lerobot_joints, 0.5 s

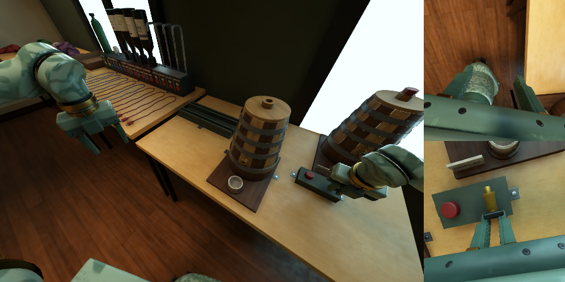R joints 100 63 -106 113 -137 83 -127, 507 -328 59, 24 -9 -97, -36 -93 0, 15. L joints 136 84 -113 123 -121 118 -130, 394 388 208, 0 -1 -100, 77 -64 1, 70. Torso joints 239. Base. Head 15 45. Camera 188 21 515, 68 18 -71, 25 -97 0
{"right_j1.pos": 100.4, "right_j2.pos": 63.1, "right_j3.pos": -106.0, "right_j4.pos": 113.2, "right_j5.pos": -136.7, "right_j6.pos": 83.0, "right_j7.pos": -126.7, "right_grip.pos": 13, "left_j1.pos": 135.5, "left_j2.pos": 83.8, "left_j3.pos": -113.3, "left_j4.pos": 123.4, "left_j5.pos": -121.2, "left_j6.pos": 117.9, "left_j7.pos": -130.4, "left_grip.pos": 64, "t1.pos": 239.1, "forward.pos": 0.0, "left.pos": 0.0, "turn_left.pos": 0.0, "pan.pos": 14.6, "tilt.pos": 45.2}

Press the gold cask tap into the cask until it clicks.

{"right_j1.pos": 104.8, "right_j2.pos": 54.3, "right_j3.pos": -104.8, "right_j4.pos": 120.5, "right_j5.pos": -138.4, "right_j6.pos": 95.3, "right_j7.pos": -118.5, "right_grip.pos": 0, "left_j1.pos": 135.5, "left_j2.pos": 83.8, "left_j3.pos": -113.3, "left_j4.pos": 123.4, "left_j5.pos": -121.2, "left_j6.pos": 117.9, "left_j7.pos": -130.4, "left_grip.pos": 64, "t1.pos": 239.1, "forward.pos": 0.1, "left.pos": -0.1, "turn_left.pos": 0.0, "pan.pos": 14.7, "tilt.pos": 45.2}
